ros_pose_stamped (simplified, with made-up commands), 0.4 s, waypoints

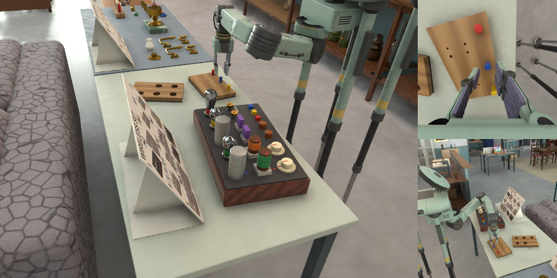R 513 -196 84, 0 0 -100, -99 14 0, 32. Base. Camera 1056 1072 727, -29 -75 -60, -94 34 3
pose: {position: {x: 0.5128, y: -0.1964, z: 0.0835}, orientation: {x: -0.654, y: 0.757, z: 0.000, w: 0.001}}
gripper: {position: 0.0320}
base: {forward: 0.0000, left: 0.0000, turn_left: 0.000}

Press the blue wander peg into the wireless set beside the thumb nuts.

pose: {position: {x: 0.5123, y: -0.1974, z: 0.0511}, orientation: {x: -0.654, y: 0.757, z: 0.000, w: 0.001}}
base: {forward: 0.0002, left: 0.0001, turn_left: 0.000}
